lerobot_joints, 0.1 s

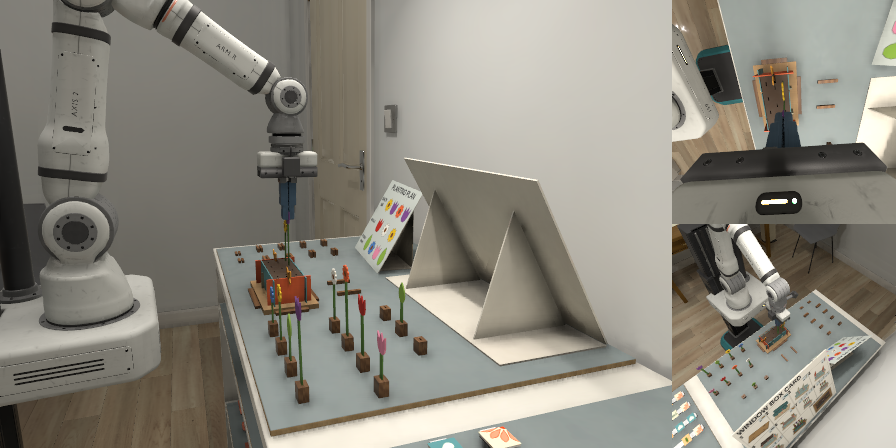R joints 3 2 123 0 56 -89, 431 -19 175, -2 0 -100, 100 -8 -2, 1. Torso joints 451. Camera 161 -956 359, 36 91 -21, 93 -37 -1
{"j1.pos": 3.0, "j2.pos": 1.9, "j3.pos": 123.0, "j4.pos": 0.1, "j5.pos": 56.3, "j6.pos": -88.6, "grip.pos": 1, "t1.pos": 450.5}

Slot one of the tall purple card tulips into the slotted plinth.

{"j1.pos": 3.1, "j2.pos": 3.2, "j3.pos": 124.6, "j4.pos": 0.1, "j5.pos": 53.4, "j6.pos": -88.6, "grip.pos": 0, "t1.pos": 450.6}
